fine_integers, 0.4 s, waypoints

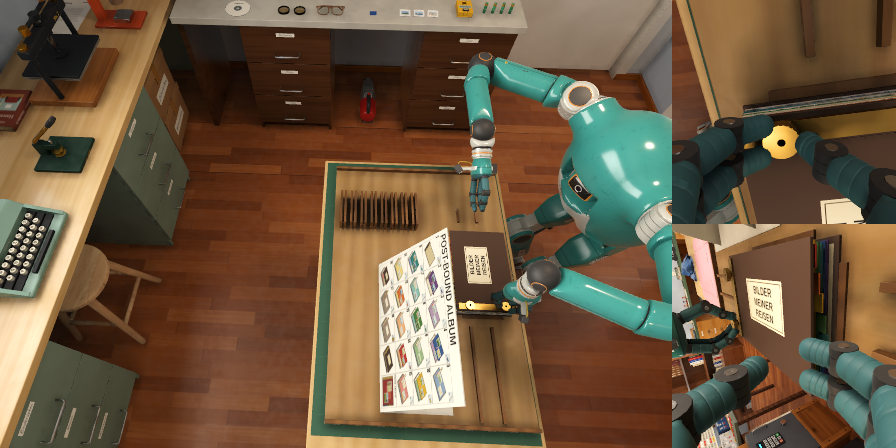R 476 3 913, 20 84 -51, -14 -49 -86, 20, tips 0 -19 145, 12 18 147, -12 18 146. L 506 305 874, 0 -1 -100, 90 -43 0, 14, tips 0 16 145, 12 -15 146, -12 -15 146. Base. Camera 1051 547 2002, -10 -47 -88, -98 21 0
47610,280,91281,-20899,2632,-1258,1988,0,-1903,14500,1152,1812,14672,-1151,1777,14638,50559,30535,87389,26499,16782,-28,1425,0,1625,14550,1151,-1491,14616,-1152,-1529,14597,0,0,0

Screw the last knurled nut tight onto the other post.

47575,314,91291,-20901,2632,-1255,1998,0,-1837,14497,1152,1823,14668,-1152,1789,14633,50446,30689,87432,31211,3197,81,42,0,488,14113,1152,-743,14333,-1152,-851,14315,-9,-10,3
